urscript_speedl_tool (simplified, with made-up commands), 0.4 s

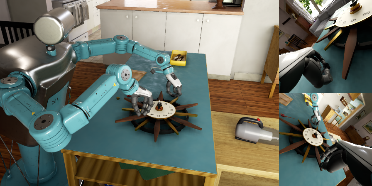R 13 512 807, 0 100 0, 84 0 54, 7, tips 15 36 124, 24 58 125, 6 57 125. L 202 653 1199, 0 100 1, -72 -1 70, 6, tips 18 -31 106, 18 -61 107, 6 -43 70. Base. Camera 655, 1 47 88, 100 -1 0

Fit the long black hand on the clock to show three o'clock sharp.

right: speedl(in_tool([0.000, 0.000, 0.000, 0.00, 0.00, 0.00]), a=5)
right: rq_move(238)
right: set_thumb([0.000, 0.000, 0.000])
right: set_index([0.000, 0.000, 0.000])
right: set_middle([0.000, 0.000, 0.000])
left: speedl(in_tool([0.068, -0.024, -0.139, 0.00, 0.00, 0.29]), a=5)
left: rq_move(255)
left: set_thumb([-0.001, -0.004, -0.002])
left: set_index([0.000, 0.000, 0.000])
left: set_middle([0.000, 0.000, -0.008])
set_base([0.000, 0.000, 0.000])
